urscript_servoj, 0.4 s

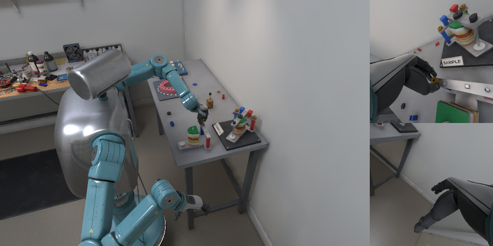R joints -26 47 44 144 58 -86 19, 318 -395 112, -9 0 -100, 100 0 -9, 96, tips 15 -12 123, 21 106 124, 4 106 125. L joints 106 19 -109 98 63 -92 123, 544 116 117, 0 0 -100, -75 -67 0, 17, tips 16 -31 124, 24 -64 125, 6 -62 125. Torso joints 269. Base. Camera 200 -837 963, 19 74 -65, 96 -28 -4
servoj([-0.4562, 0.8259, 0.7651, 2.5109, 1.0105, -1.5066, 0.3233]) # right
rq_move(0) # right
set_thumb([0.015, -0.012, 0.123]) # right
set_index([0.021, 0.106, 0.124]) # right
set_middle([0.004, 0.106, 0.125]) # right
servoj([1.8542, 0.3237, -1.9057, 1.7052, 1.1022, -1.6088, 2.1537]) # left
rq_move(209) # left
set_thumb([0.016, -0.031, 0.124]) # left
set_index([0.024, -0.064, 0.125]) # left
set_middle([0.006, -0.062, 0.125]) # left
set_torso([0.269])
set_base([0.000, 0.000, 0.0000])

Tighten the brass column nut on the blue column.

servoj([-0.4572, 0.8251, 0.7625, 2.5091, 1.0082, -1.5046, 0.3220]) # right
servoj([1.9038, 0.5845, -1.9747, 1.9098, 0.9247, -1.0906, 1.5020]) # left
rq_move(255) # left
set_thumb([0.018, -0.059, 0.113]) # left
set_index([0.022, -0.047, 0.120]) # left
set_middle([0.006, -0.048, 0.119]) # left
set_base([0.000, 0.000, 0.0002])
